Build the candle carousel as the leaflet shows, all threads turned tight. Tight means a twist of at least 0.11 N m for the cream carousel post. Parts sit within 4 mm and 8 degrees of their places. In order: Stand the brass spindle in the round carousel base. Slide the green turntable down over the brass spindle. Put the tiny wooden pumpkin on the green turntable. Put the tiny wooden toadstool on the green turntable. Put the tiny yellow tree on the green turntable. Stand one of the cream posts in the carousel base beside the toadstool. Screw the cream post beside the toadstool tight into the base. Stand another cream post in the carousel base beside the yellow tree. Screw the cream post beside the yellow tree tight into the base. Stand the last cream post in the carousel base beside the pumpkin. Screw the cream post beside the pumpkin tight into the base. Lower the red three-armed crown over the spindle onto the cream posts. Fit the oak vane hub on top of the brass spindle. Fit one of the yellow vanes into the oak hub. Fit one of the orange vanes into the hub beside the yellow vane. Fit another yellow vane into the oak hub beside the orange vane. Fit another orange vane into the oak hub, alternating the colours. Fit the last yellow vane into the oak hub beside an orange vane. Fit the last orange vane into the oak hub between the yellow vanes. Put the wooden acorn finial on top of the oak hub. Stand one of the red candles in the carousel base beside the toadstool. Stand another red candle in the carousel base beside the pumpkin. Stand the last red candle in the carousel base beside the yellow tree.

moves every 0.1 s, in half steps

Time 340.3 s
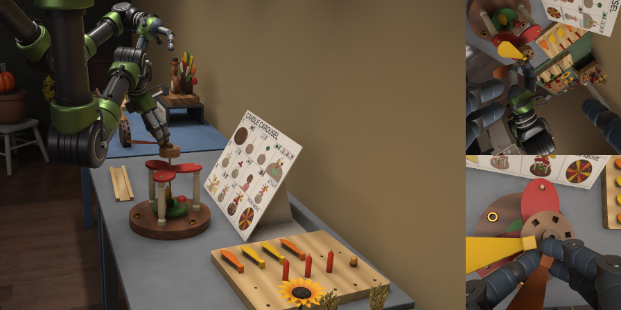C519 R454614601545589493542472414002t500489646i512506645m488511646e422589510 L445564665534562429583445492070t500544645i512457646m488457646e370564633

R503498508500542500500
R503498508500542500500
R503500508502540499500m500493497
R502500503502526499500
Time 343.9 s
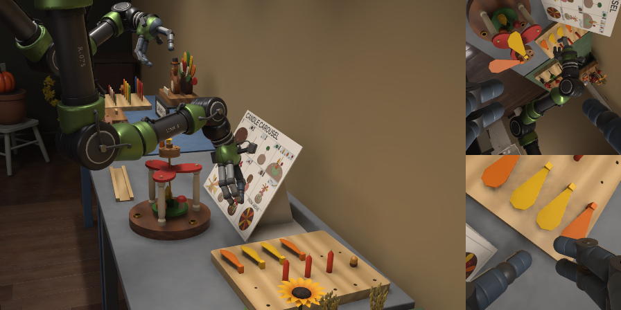C519 R509641561522586454457467416020t500481646i512518646m488518647e427588510 L445564664534562429583445492070t500544645i512457646m488457646e370564633

R583554427499524496500
R582550426500524493500
R581548424500524493500
R577546425500522493500
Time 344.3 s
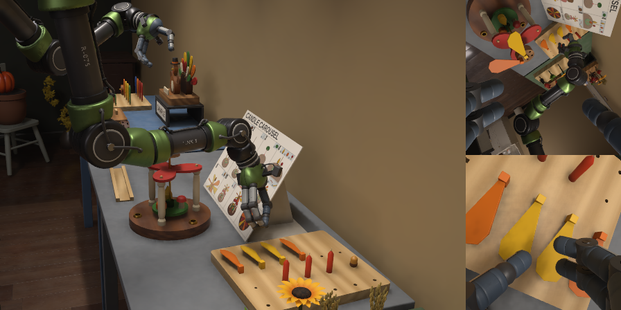C519 R524651548518585451443468424020t500481646i512518646m488518647e433588513 L445564664534562429583445492070t500544645i512457646m488457646e370564633

R567544431501516494500
R552542445501510494500
R530528467
hold
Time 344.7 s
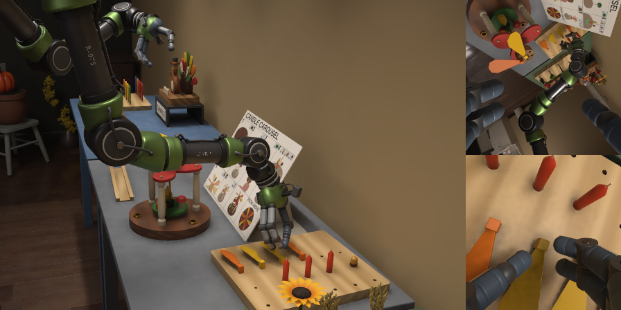C519 R534659537516585450437470429020t500481646i512518646m488518647e439587514 L445564664534562429583445492070t500544645i512457646m488457646e370564633

hold
R497498500
hold
hold
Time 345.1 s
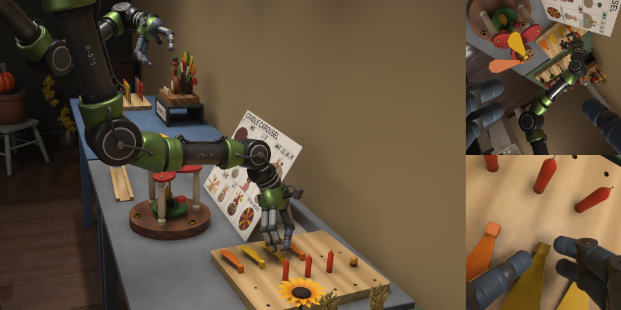C519 R534659537516585450437470429020t500481646i512518646m488518647e439587514 L445564664534562429583445492070t500544645i512457646m488457646e370564633

hold
hold
R497498500
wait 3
R503512493503502500500
R505524487
R507528483
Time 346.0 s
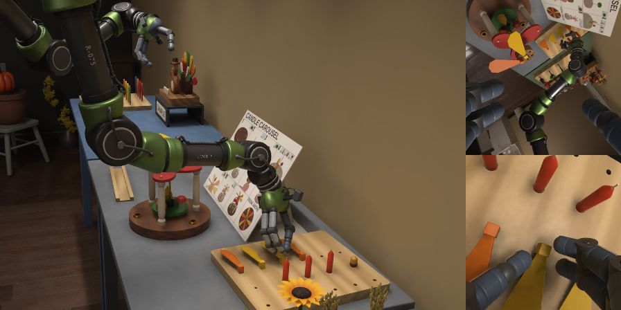C519 R535661536516586451436471429020t500481646i512518646m488518647e440587514 L445564664534562429583445492070t500544645i512457646m488457646e370564633

R506524484
R504514488
hold
hold
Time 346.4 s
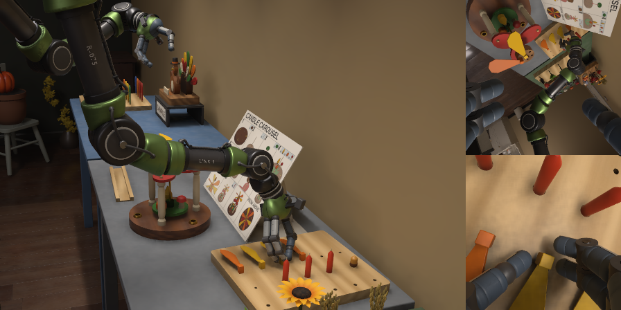C519 R536664534516586451436471429020t500481646i512518646m488518647e441586514 L445564664534562429583445492070t500544645i512457646m488457646e370564633

Rt500504500i500496500m500495500
Rt500505500
Rt500505500i500496500m500495500
Rt500505500i500495500m500494500
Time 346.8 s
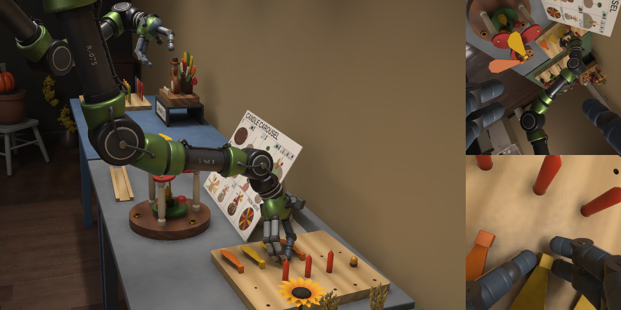C519 R536664534516586451436471429011t500486646i512514646m488513647e441586514 L445564664534562429583445492070t500544645i512457646m488457646e370564633

Rt500504500
Rt500503499i500498500m500497499
Rt500505498i500497499m500496498
Rt500507497i500496498m500494497
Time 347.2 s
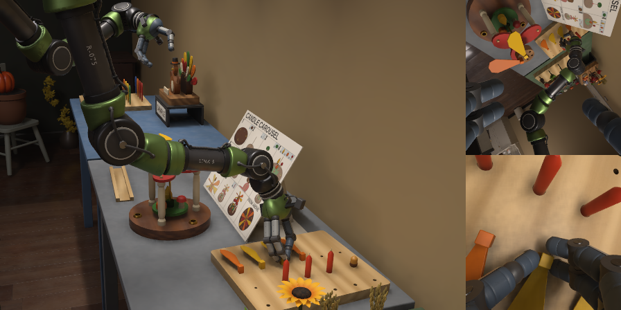C519 R536664534516586451436471429005t500488645i512510646m488512647e441586514 L445564664534562429583445492070t500544645i512457646m488457646e370564633

hold
Rt500506498i500497499m500493498
Rm500492497
hold
Ri500499500
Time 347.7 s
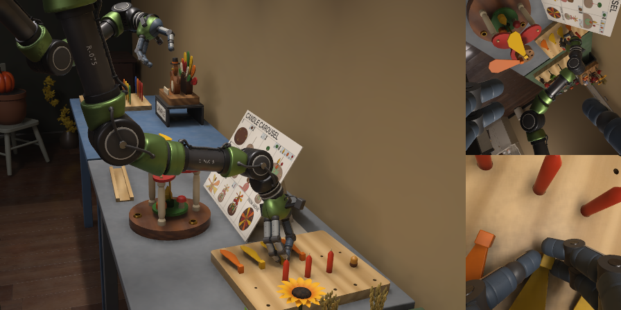C519 R536664534516586451436471429002t500490645i512507645m488512647e441586514 L445564664534562429583445492070t500544645i512457646m488457646e370564633

hold
hold
R497490500
R497478500
R497472500
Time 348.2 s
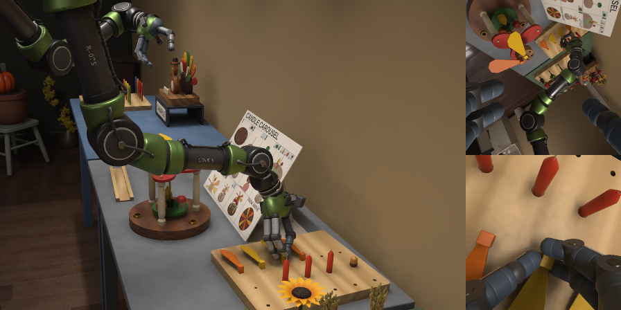C519 R536662534516586451436471429002t500490645i512506645m488512647e440587513 L445564664534562429583445492070t500544645i512457646m488457646e370564633

R496470501
R490472507500494500500
R481472515498488501500
R468470527497478502500
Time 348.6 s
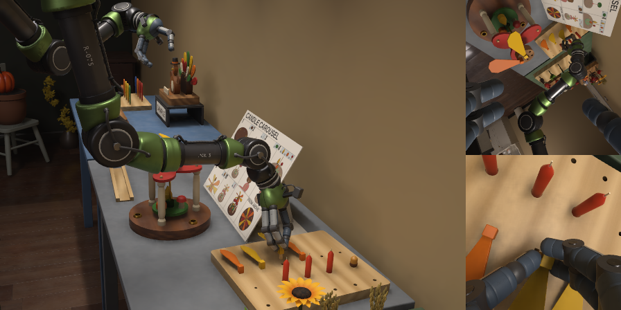C519 R534657536518585451440470426002t500490645i512506645m488512647e438587512 L445564664534562429583445492070t500544645i512457646m488457646e370564633

R455466536497468502500
R443462544497462502500
R437458549496458505500
R435454550496458505500
